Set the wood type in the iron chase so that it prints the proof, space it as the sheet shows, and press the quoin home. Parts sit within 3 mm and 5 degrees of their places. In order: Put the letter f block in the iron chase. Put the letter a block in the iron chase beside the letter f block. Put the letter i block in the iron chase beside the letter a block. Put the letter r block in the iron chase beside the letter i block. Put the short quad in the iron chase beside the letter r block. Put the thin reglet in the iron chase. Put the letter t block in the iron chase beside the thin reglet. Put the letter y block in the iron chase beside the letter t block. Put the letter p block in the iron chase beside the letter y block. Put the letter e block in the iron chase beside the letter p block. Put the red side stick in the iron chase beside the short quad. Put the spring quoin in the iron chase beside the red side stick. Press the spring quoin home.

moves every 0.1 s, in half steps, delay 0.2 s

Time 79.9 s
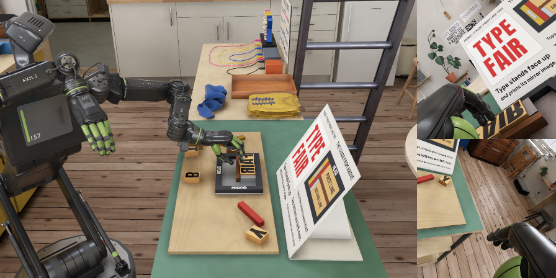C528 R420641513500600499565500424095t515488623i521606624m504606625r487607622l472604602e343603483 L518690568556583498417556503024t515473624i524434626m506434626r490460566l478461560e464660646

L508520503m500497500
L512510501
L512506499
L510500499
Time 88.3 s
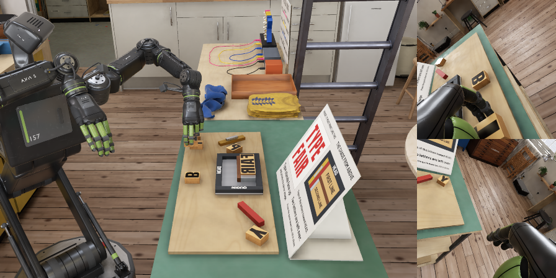C528 R420641510500600499565499424095t515488623i521606624m504606625r487607622l472604602e343603478 L477686596500600500495500600033t515477625i524430625m507429625r490458556l478458551e434627678

B544467500
B548463500
B551461500
B553460500
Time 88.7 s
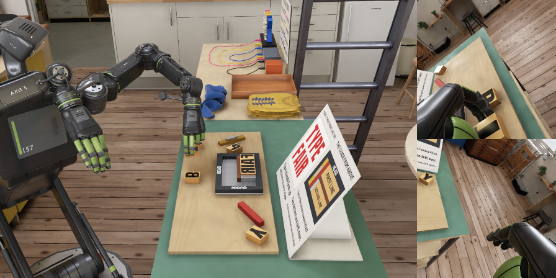C528 R421641488500600499565500424095t515488623i521606624m504606625r487607622l472604602e345603458 L478686575500600500495500600033t515477625i524430625m507429625r490458556l478458551e435627658

B554460499
B552460499
B550462500
B547465500
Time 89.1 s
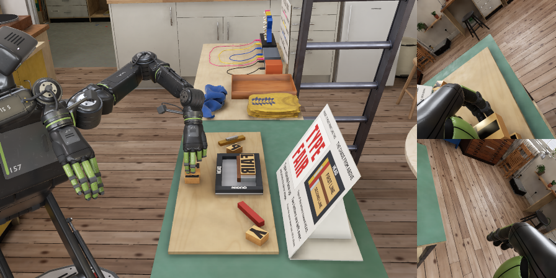C528 R423641459500600499565500424095t515488623i521606624m504606625r487607622l472604602e347603430 L480686546500600500495500600033t515477625i524430625m507429625r490458556l478458551e437627629

B542469500
B535473500
B528478500
B521484500
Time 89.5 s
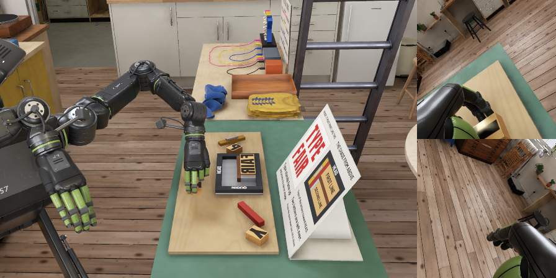C528 R425641433499600500565500424095t515488623i521606624m504606625r487607622l472604602e349603404 L482686520500600501495499600033t515477625i524430625m507429625r490458556l478458551e439627603

B513491500
B505496500
hold
hold
